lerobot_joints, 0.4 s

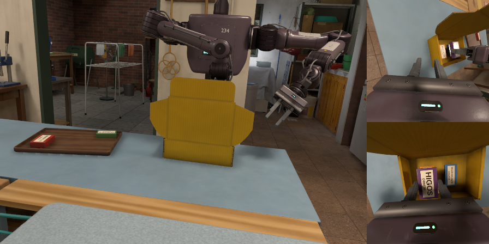R joints 95 4 -107 90 -73 -11 -4, 482 46 915, 26 0 -96, -1 -100 0, 49. L joints 75 89 -92 119 -36 12 -69, 461 254 958, 39 -57 -72, -27 -82 50, 33. Torso joints 752. Base. Camera 1494 118 1200, -95 -18 -26, -20 98 6
{"right_j1.pos": 94.5, "right_j2.pos": 4.1, "right_j3.pos": -106.5, "right_j4.pos": 89.8, "right_j5.pos": -72.7, "right_j6.pos": -10.8, "right_j7.pos": -4.0, "right_grip.pos": 45, "left_j1.pos": 74.5, "left_j2.pos": 89.1, "left_j3.pos": -91.7, "left_j4.pos": 118.8, "left_j5.pos": -36.1, "left_j6.pos": 11.8, "left_j7.pos": -69.3, "left_grip.pos": 30, "t1.pos": 752.1, "forward.pos": 0.0, "left.pos": 0.0, "turn_left.pos": 0.0}

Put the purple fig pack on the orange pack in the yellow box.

{"right_j1.pos": 90.4, "right_j2.pos": 2.7, "right_j3.pos": -109.7, "right_j4.pos": 85.8, "right_j5.pos": -68.7, "right_j6.pos": -13.5, "right_j7.pos": -6.4, "right_grip.pos": 42, "left_j1.pos": 74.5, "left_j2.pos": 89.1, "left_j3.pos": -91.7, "left_j4.pos": 118.8, "left_j5.pos": -36.1, "left_j6.pos": 11.8, "left_j7.pos": -69.3, "left_grip.pos": 30, "t1.pos": 752.1, "forward.pos": -0.1, "left.pos": 0.0, "turn_left.pos": 0.0}
